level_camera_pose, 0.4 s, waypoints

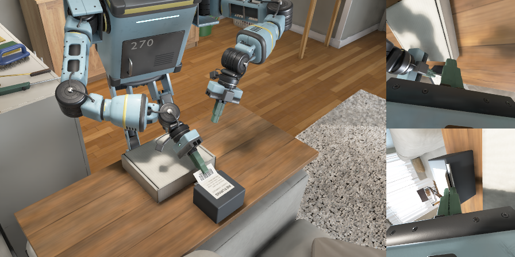R 53 773 777, 55 55 -63, -36 84 41, 0. L 93 703 956, -28 91 -32, 92 35 20, 0. Base. Camera 866, 2 62 79, 100 -3 0
R513693444555555437464584541000 L523676489472591468592535520000 B500500500

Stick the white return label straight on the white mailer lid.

R514687444556551435466586538000
